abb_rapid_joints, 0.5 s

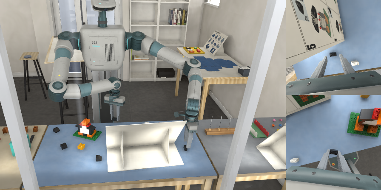R joints 65 7 -100 118 -118 91 -41, 356 62 68, 0 0 -100, -44 -90 0, 31. L joints 67 53 -85 74 80 -73 -72, 644 477 50, 0 0 -100, -100 6 0, 52. Torso joints 808. Base. Camera 1714 17 934, -88 15 -45, 15 99 3
T_ROB_R: MoveAbsJ [65.4,7.2,-100.1,118.4,-117.9,90.6,-40.7], vmax, fine, tool0;
T_ROB_R: g_MoveTo 31.2;
T_ROB_L: MoveAbsJ [66.5,53.3,-84.5,74.1,79.8,-73.4,-71.6], vmax, fine, tool0;
T_ROB_L: g_MoveTo 51.9;
Set_torso [808.1];
Set_base [0.0,0.0,0.0];

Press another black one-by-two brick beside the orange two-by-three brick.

T_ROB_R: MoveAbsJ [66.8,13.3,-92.6,123.3,-113.5,95.5,-21.3], vmax, fine, tool0;
T_ROB_R: g_MoveTo 1.3;
Set_base [0.1,0.1,0.0];
